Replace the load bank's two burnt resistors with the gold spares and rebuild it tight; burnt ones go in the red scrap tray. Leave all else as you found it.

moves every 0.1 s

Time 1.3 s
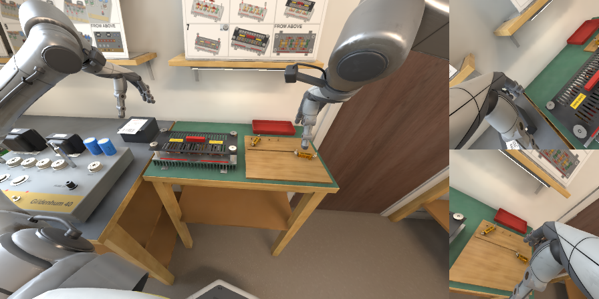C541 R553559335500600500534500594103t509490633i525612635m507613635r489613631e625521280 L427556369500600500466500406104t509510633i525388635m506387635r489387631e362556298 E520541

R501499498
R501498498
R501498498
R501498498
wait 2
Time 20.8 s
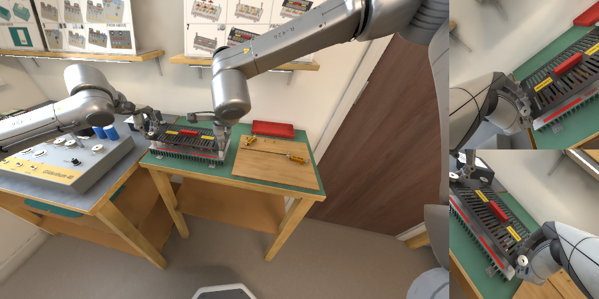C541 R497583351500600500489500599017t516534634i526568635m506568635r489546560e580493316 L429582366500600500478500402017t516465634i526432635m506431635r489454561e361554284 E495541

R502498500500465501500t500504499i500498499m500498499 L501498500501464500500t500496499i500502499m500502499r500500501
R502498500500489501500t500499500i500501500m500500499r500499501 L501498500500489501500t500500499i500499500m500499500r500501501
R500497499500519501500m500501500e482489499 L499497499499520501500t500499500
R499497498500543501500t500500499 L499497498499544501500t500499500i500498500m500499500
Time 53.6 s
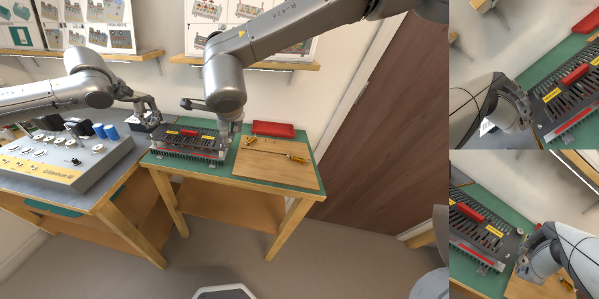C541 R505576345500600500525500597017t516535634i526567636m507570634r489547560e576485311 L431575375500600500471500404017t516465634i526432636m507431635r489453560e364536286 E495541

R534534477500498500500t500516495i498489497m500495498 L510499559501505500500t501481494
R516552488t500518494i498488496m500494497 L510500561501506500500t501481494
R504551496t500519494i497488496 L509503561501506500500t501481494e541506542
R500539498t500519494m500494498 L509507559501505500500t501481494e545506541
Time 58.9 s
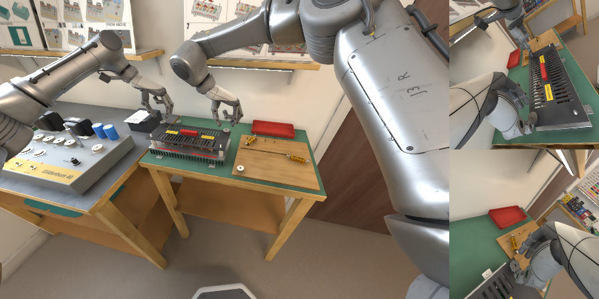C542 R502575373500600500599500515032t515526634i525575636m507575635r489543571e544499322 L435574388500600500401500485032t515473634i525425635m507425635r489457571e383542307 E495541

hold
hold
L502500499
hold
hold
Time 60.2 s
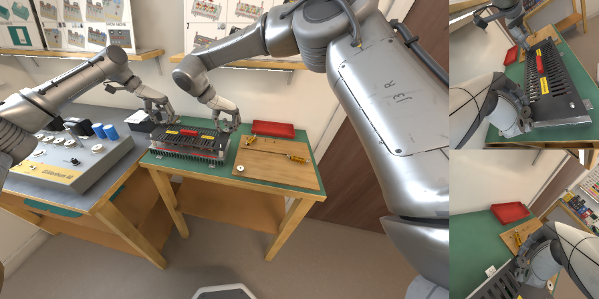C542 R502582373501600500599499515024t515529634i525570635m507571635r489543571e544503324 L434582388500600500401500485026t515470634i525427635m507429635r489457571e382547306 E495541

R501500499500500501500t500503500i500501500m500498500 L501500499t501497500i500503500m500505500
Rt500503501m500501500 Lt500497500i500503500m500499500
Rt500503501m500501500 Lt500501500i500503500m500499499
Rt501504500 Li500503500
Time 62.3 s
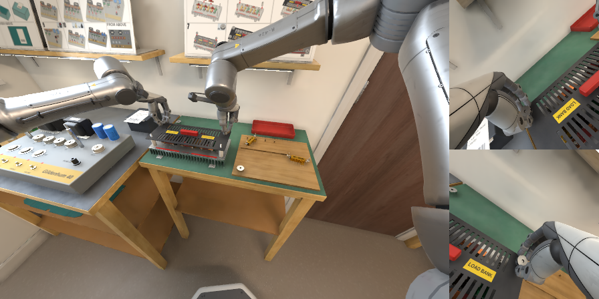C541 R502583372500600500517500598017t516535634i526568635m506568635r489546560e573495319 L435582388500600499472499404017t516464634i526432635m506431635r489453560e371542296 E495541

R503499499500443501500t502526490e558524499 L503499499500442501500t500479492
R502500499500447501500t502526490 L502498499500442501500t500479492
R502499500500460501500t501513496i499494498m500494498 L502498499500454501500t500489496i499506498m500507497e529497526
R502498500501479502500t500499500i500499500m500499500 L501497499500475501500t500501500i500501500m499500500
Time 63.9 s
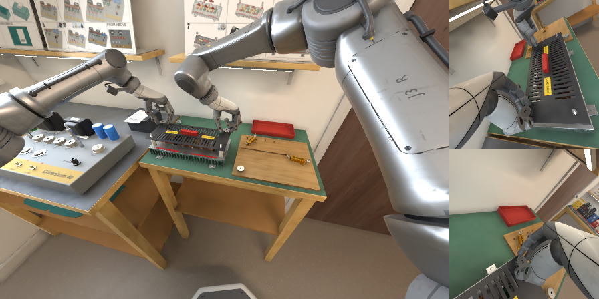C542 R502583373500600501598500522021t515532635i525569635m507570635r489543571e545502323 L435582388500600501402500478021t516467635i526430636m507430635r489456571e380546305 E495541

Ri500495500m500501500 Lt500495498i499503499m500501499
R501499497t501506498i500499499m500498499 Lt501485496i499507498m500505498r500500498
Rt502517496i499495498m500494497r500500498 Lt502477491i498512496m499511496r500500497
R500500499500487500500t503524493i498490496m500490496r500500497 L501499499499488500500t502477491r500500497
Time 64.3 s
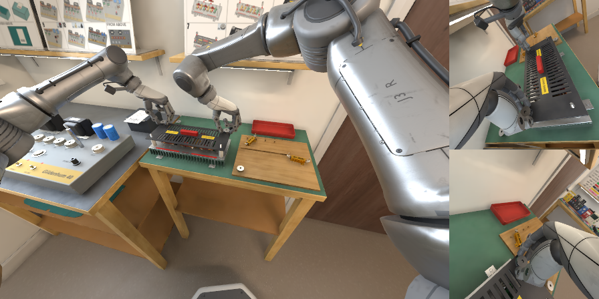C542 R502583373500600500599500515019t516533634i526568635m507569635r489544571e544503324 L435582388500600501401501485018t516466634i525432635m507431635r489456569e381546306 E495541

R501499498500466500500t502522493r500500497 L501499499499466501500t502479493r500500497
R502499498500449501500t502519494r500500497e530480491 L501498498500451501500t501480493i499510497m500507497r500500497e473489473
R502499498500442501500t502518494r500500497 L501498498501447500500t501482494r500500497
R502499498500441500500t501517495m499492497r500500497 L502499498501449500500t501483494r500500497
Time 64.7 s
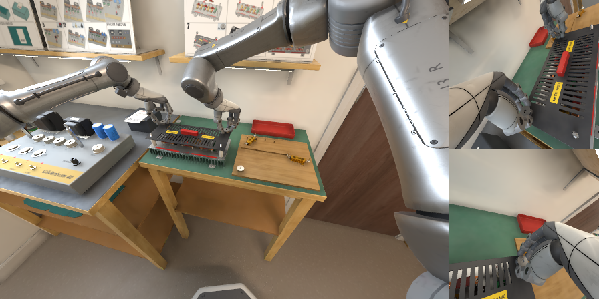C541 R502583373500600500571500570017t516534634i526568635m507569635r489544566e555495321 L434582388500600499426499433017t516465634i526432635m506431634r489456566e372542297 E495541

R502499499500441500500t501517495i498491497r500501497 L502499498501450500500t501483495i498510497r500499497
R502499499500441501500t501517495r500501497e559505496 L502499498501449500500t501484495i498509497r500499497
R503499498500441501500t501517495r500501497 L502499499501446501500t501484495
R503499498500443501500t501517495r500501497 L502499499500443501500t500485495r500499498
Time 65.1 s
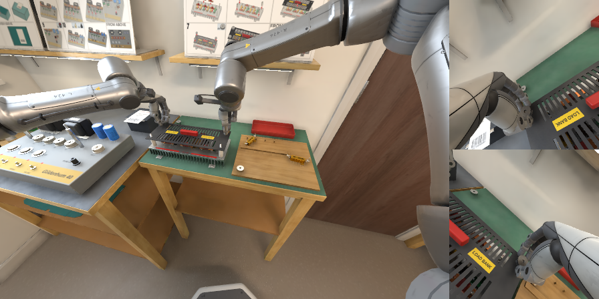C541 R502583372501600499507501600017t516534634i525568635m506568635r489545563e578496319 L435582388500600500480500402017t516465634i526431635m506431634r489455562e372539296 E495541

R502500499500447501500t501516495 L502499499500442501500t500485495
R502499500500460502500t500508498i499495499m500496499r500501500 L501498499501454501500t500492498i499505499m500504499
R502498500500479502500t500499500i500499500m500499500r500499502 L501498499500475502500t500499500i500500501m500500501r500501501
R500498499500504501500i500501500m500501500e497497500 L500497498500504501500t500501500i500499500m500499500e501498501
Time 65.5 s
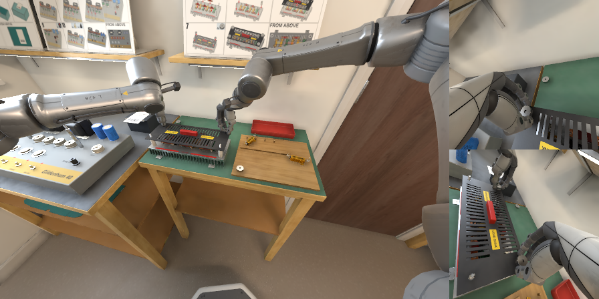C542 R502582372500600500443500582019t516534634i526570636m506569635r489545562e593507319 L435582388500600500549500413019t516466634i526431636m506430635r489455561e380539304 E495541

R499498499500529501500t500499500e473476498 L499497498499533501500e483499484
R498497498500546500500m500501500 L498497498500551500500i500499499m500500499
R498497499500555500500t500499500i500501500m500501500 L498498498500558499500t500501500i500499500m500500499
R499498500500559499500t500498500i500503500m500503500 L499499499500557499500t500503500i500497500m500497500
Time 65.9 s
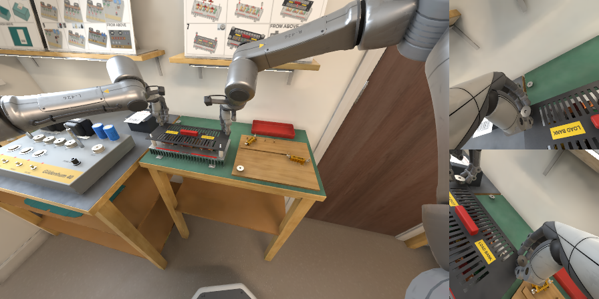C541 R502582372499600499484501599022t516533634i526571635m506571635r489544563e579496318 L435582388499600500502500400021t516466634i526429635m506428635r489456562e372539297 E495541

R501499500501560499500m500502499e435490505 L500499500501554499500m500497500
R501500500501559499500t500497500i500501500r500500502 L500499500501551499500
R500501499500559499500r500499505 L500498500500550499500t500502500r500501504
R500501499499559499500t501504500i500496500m501497501r500499508 L501499501500551499500t500497500i499504500m501503500r500501510
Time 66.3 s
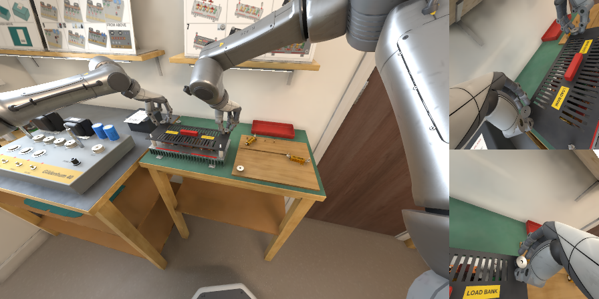C541 R502582373499600500570500571027t515529634i526573635m506573634r489544565e556495321 L434582388499600500427500432027t515470634i526426635m506425635r489456563e372541297 E495541

R500502500499559499500i500495500e453525512 L502501501500555499500t501496500i499505500
R500501499500547499500i500495500m501496500 L502501499500546499500i499505500m500504501r500500505
R500500499500525499500t500499500i500495500m500495500 L503499498499525499500t501497501i500501500m500504501
Rt500501500i500499500m500499500 Lt500501500m500504500
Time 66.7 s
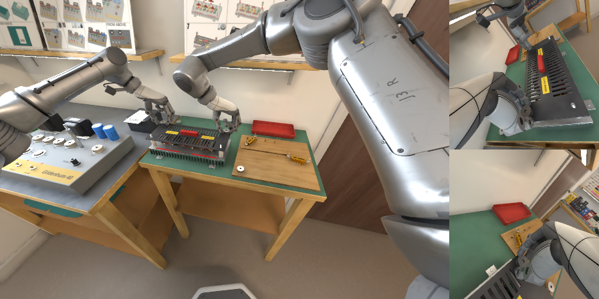C542 R502583372500600501598500518020t516532634i526569636m507570635r489543571e544502323 L434583388501600501402501483021t516467634i526430636m507429635r489457571e381545305 E495541

R501499497t501508498i499497499m499497499r500500499 Li500499500m500506500
Rt502515496i499495498m499494497r500500497 Lt501494498i500503499m500502499
R501500498500488500500t502518494i498492497m500492496 L500499499500488501500t502486497i499507499m500504498r500500497
R501500498500466500500t501516495r500500497 L500499499500466501500t502482495i499508498m500507496
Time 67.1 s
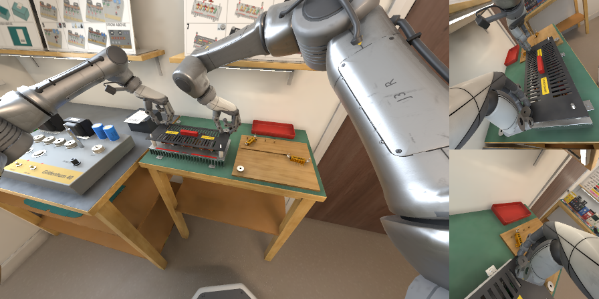C542 R502583372501600500598499521017t516534634i526568635m506569635r489543569e544502323 L435583388500600500402500479019t516467634i526432635m507431636r489457571e380545305 E495541

R501499497500448501500t501516495i498491497r500500497 L500498498500451501500t501486496i499506498m500506497r500500497e473487473
R502499497500442501500t501516495r500500497 L501499498501448500500t501487496m499507497r500500497
R502499498500441500500t501515495r500501497 L502499498501449500500t501486496i498508498m499509497r500500497
R502499498500441500500t501515495r500501497e552495494 L502499498501451500500t501485495i498509497r500500497
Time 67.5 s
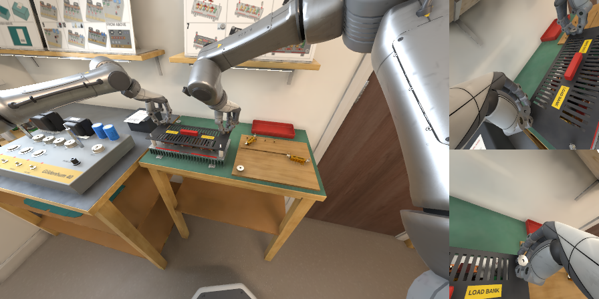C541 R502583372500600500564500577017t516535634i526568635m507569635r489544565e560494320 L434582388500600499432499427018t516465634i526431635m506431635r489457567e371539295 E495541

R502499499500441501500t501515495r500501497 L502499498501450500500t501484495i498510497m500509496r500500497
R502499499500442501500t501515496m499492498r500501497 L502499499501446500500t501484495r500499497
R502499499500444501500t501515496 L502499499501443501500t501484495r500499497
R502499499499448501500t501515495r500501498 L502499499500442501500t501484495
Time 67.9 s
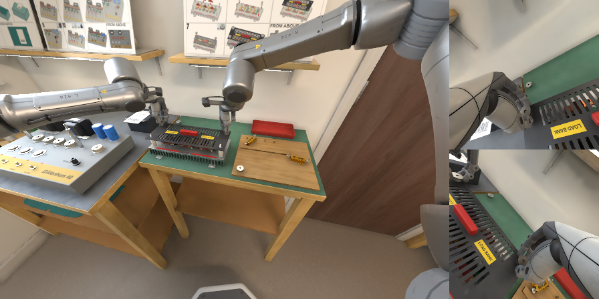C541 R502583372501600500477500597017t516535634i525568635m506569635r489545561e583499318 L435582388501600500509500400017t516465634i526431635m506431635r489456563e373537298 E495541

R502499499500460501500t500508498i500495499m500496499r500501500e538530503 L501498499500454501500t500492498i499505499m500505499
R502498500500479502500t500499500i500499500m501500500r500499501 L501497499500475501500t500500499i500499500m500500501r500501502
R500498499500504501500i500501500 L499497498500505501500t500500499m500499500
R499498498500528501500m500501500 L499497498500533501500t500501500r500500501e483501485
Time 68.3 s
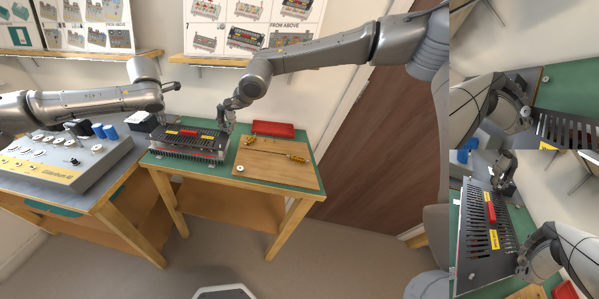C542 R502583372500600500447500585020t516533634i526569636m507570636r489545562e592505318 L435582388500600500544500410021t516467634i526430635m506430636r489457563e379537303 E495541

R498497498500545500500t500500499i499501499m500501499 L498497498500551501500i500499500m500499499
R499497499500555500500t500499500i499501500m500501499 L498498498500558500500i500499500
R500499500500559499500t500497500i500502500m500502499e436481503 L499499499500556499500t500503500i500497500m500497500
R500499500501560499500i500502500 L500498500500553499500m500497500
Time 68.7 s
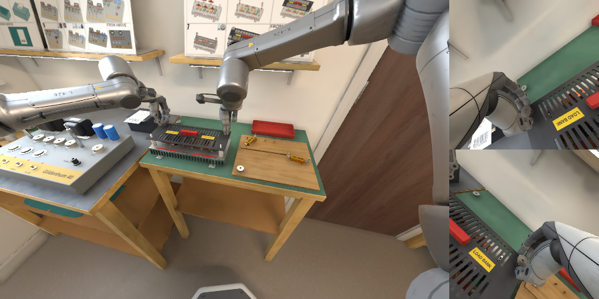C541 R502582372499600499515501599023t516532634i525572635m507572635r489545562e573494318 L435582388499600499471499404024t516468634i526427636m506428635r489456563e371538295 E495541

R500499500501560499500m500501500 L500498500500551499500
R500500500500559499500t500498500m500499500r500500504 L500499501501550499500t500502500i500501500m500500499r500501503
R501502500499559499500t500502500i500496500m500497500r500499510 L501500501500551499500t500497500i500504500m500504500r500501508
R500502500500559499500t501503500m500496500e454525512 L502501500500554499500t501496500i500506500
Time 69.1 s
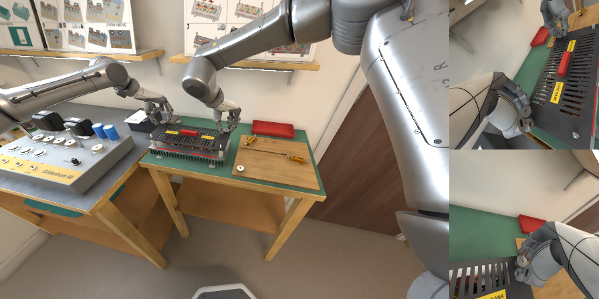C541 R502582373499600500583501555025t515530634i525572635m507572635r489544566e552497322 L434582389499600500416499446027t515470634i526427636m506427635r490457567e374541299 E495541

R500501499500547499500i500496500m500496500 L503500499500546499500i500501499m500504500
R500500498500525499500t500498500i500495500m500496500 L503499498500525499500t500497500i500500499m500505500
Rt500501500i500499500m500499500 Lt500502500m500505500
Rt500508498i499496498m500497498r500500498 L502497497t500499500m501500500
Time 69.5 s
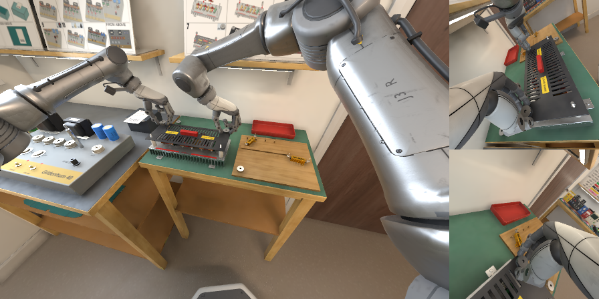C542 R502583372500600501599499515021t515531634i526568636m507569635r489544572e543502323 L434583388500600501401501484022t516468634i526429635m506431636r489457571e381544305 E495541

Rt501515496i499494497m500494497r500500497 Lt501492498i499503500m500502498r500499499
R501500499500487500500t501513497i499493498r500500497 L501499499499488500500t501486496i499506499m500506497r500500497
R501499498500465501500t500509497m500496498r500500497 L501499499499466501500t501487496i499506499m500507497r500500497
R501499498500449501500t500507498i499494499m500497499r500500497 L501498497500451501500t500490497i499504499m500506498r500500497e473485472
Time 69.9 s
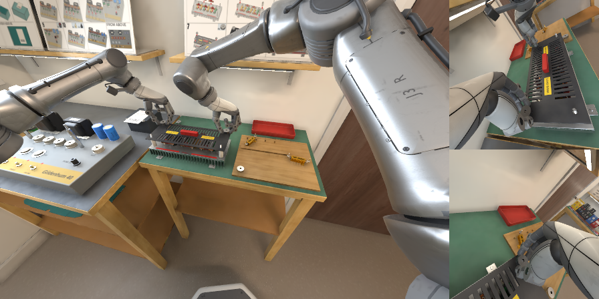C542 R502583372500600500593500536018t516535633i526569635m507569634r489544568e547499322 L434583388500600499407499464018t516465634i526430635m507431635r489457569e377543302 E495541

R502499498500442500500t500509498i499493498m500495499r500500497e539483491 L502498497501449500500t500490498i499505499m500506498r500500497
R502499499500441500500t500510497i498492497m500494498r500501497 L502499498501451499500t501488497i499506498m499508497r500500497
R501499499500441500500t500513496i498491497r500501497 L502499498501451500500t501487496i499507498r500500497
R501500499500442501500t500513496r500501497e558505497 L502499498501449500500t501486496i499507498m500509497r500499497
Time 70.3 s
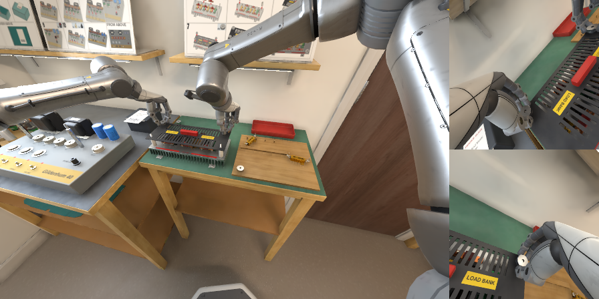C541 R502583372501600500537500593017t516535633i525569635m507569634r489545564e565493319 L434582388500600499452499412018t516465634i526431635m506431635r489457565e371536294 E495541

R502499498500441501500t500512496i499492498r500501497 L502499499501446500500t501486496r500499497
R501499498500444501500t500513496 L502499499501444501500t500486496
R501500498499448501500t500512496r500501498 L502499499500443501500t500486496r500499498
R501499499500461501500t500506498i499496499m500497499r500501500 L501499499500455501500t500493498i499504499m500504498r500499500
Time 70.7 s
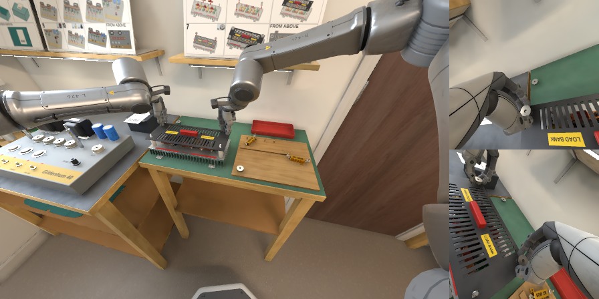C542 R502583372501600500459501591017t516535633i526569635m507569634r489546561e588502318 L435582388501600500528499404018t516465634i526431635m507431635r489455562e376535300 E495541

R501498499500479501500t500499500i499500500m500499500r500499501 L500498499501475501500t500500499i500499500m499500500r500500501
R499498498500504501500i500501500m500501500e496497500 L500497499500504501500t500500499m500499500
R499498498499529501500m500501500e473477498 L499497498500533501500t500500499i500499500m500499500
R498497498500546500500t500499500i500501500m500501500 L498497498500551500500t500500501i500499500
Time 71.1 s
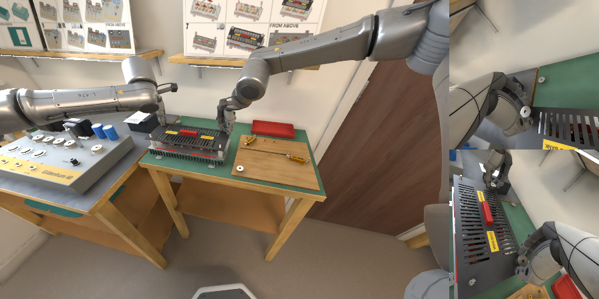C542 R502583372499600499458500591021t516533633i526570635m507571635r489545562e588501318 L435582388500600500529500404021t516467633i526429635m507429636r489455563e376535301 E495541

R498497499500555499500i500501500m500501500 L497498498500557500500t500501501i500498500m500499500
R499498500501559499500i500501500m500500499e436482503 L499499499500556499500t500503501i500497500m500498500
R501499500501560499500t500499500 L500499500501553499500t500502500m500497500
R502500500501560499500 L500498501501549499500m500498499
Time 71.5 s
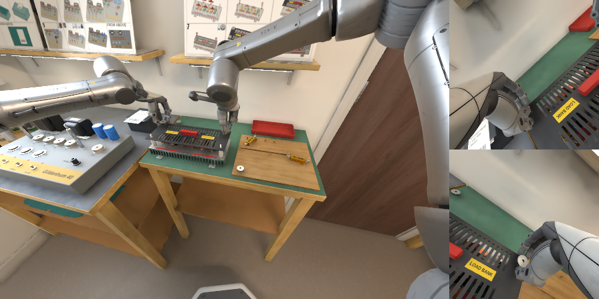C541 R502582372499600500535501594023t516532633i526572635m507573635r489545562e567493319 L435582388499600500453499412026t515469634i526426635m507427636r489455563e371536294 E495541

R501500500500560499500e441510508 L500499500500548499500t500502500m500500499r500501503
R501501500500559499500t500501501i500497500m500502501r500499510 L501500500499551499500t501496500i500503500m500505500r500501509
R500501500500559498500t500502501i500495500 L502500500500554499500i500504500m500504500
R501501499500547498500i500495500 L503500500500545499500t501495500i500504500m500505500
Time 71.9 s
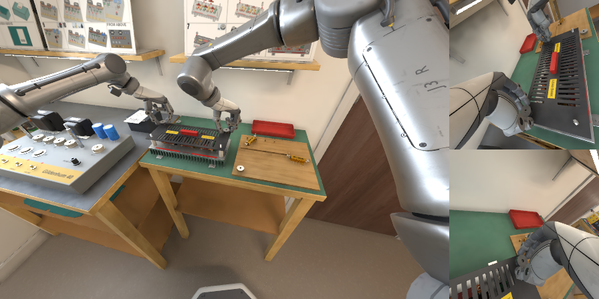C541 R502582373499600500589501546023t516532634i526571636m507573635r489543567e547498322 L434582388500600500411500455023t516468634i526427635m507428635r490457569e377541302 E495541

R501500498500525499500t501504500i500501500 L503500499499525499500t500499500i500505500m501500500e522504518
Rt501505500 Li499500500m501500500
Rt500503499i499496499m500499500 Lt501492498i499502499m500503499r500500499
Rt501508497i499491498m500496499r500500498 L501498498500500501500t501486496i499504499m499506498r500500497
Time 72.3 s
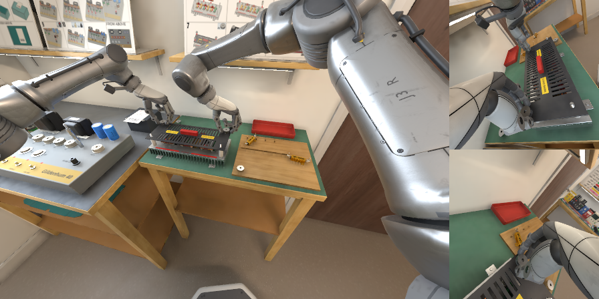C542 R501582372500600501599500516022t516534635i526571636m507574635r489544572e543501323 L434582388501600500401501485021t516467635i525430635m507430635r489456571e381541306 E495541

R502500499500488500500t501514495i498488497m500493498r500500497 L501499499500488501500t501484495i499506498m499507497
R502499499500466500500t501516495i498488497m500493498r500500497 L501499498500466501500t501485495i499507498m499508497r500500497
R502499498500449500500t501514496m500496499r500500497e530480492 L501498497500451500500t501485495r500500497
R502499498500442500500t501513496i499491497m500498499r500500497 L501499498501448500500t501484495i499507498r500500497
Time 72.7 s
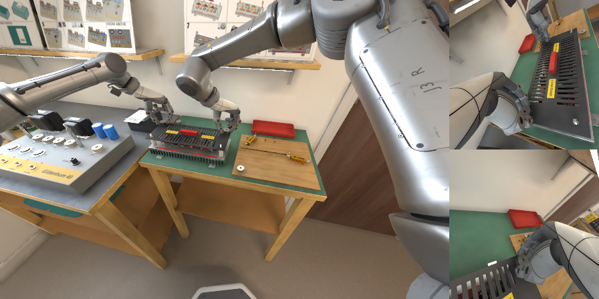C542 R502583372500600500584500554018t516535634i526569636m507570634r489544568e550496321 L434582388500600499415499448018t516464634i525430635m506430635r489456567e374539299 E495541

R502499498500441500500t501514496i498490497m500497499r500500497 L502499498501451500500t501485495r500500497
R502499499500441501500t501516495i498489497r500500497e554496495 L502499498501452500500t501485495r500499497
R502499499500441501500t501516495m500496498r500501497 L502499499501451500500t501485495r500499497
R502499499500441501500t501516495r500501497 L502499499500448500500t501485495r500499497
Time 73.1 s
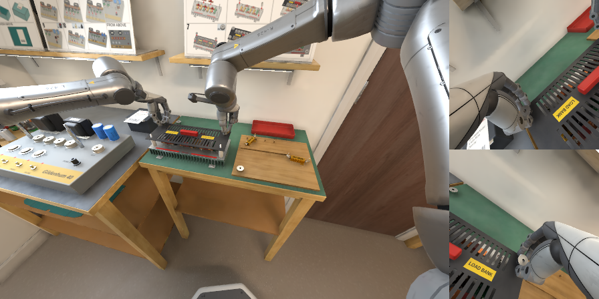C541 R502583372501600500517500599018t516535634i526569636m507570634r489544564e571493318 L435582388500600500468500405018t516464634i526430635m506430635r489455563e371534294 E495541

R502499499500444501500t501515495r500501497 L502499500500445501500t500485495
R502500499499447501500t501515495r500501498 L501499500500443501500t500485495r500499498
R501499499500460501500t500508498i499494499m500498500r500501500e537529503 L501498500501454501500t500492498i499504499m500504499r500499500
R501498500500480502500t500499500i500499500m500499500r500499502 L500498499501475502500t500499500i500499500m500499500r500500501
